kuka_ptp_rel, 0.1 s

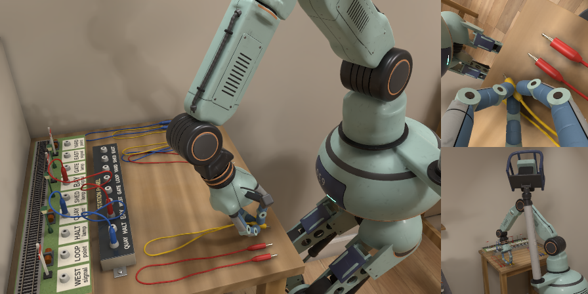R joints -21 30 104 7 63 16, 313 179 26, -48 0 -88, 88 1 -48, 6, tips 0 -9 145, 11 5 147, -11 4 146. Torso joints 193. Base. Camera 557 744 612, -24 -80 -55, -96 29 0

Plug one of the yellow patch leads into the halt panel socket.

PTP_REL {A1 -0.91, A2 -2.70, A3 3.07, A4 -1.13, A5 -3.81, A6 1.53}
GRIP(0.0)
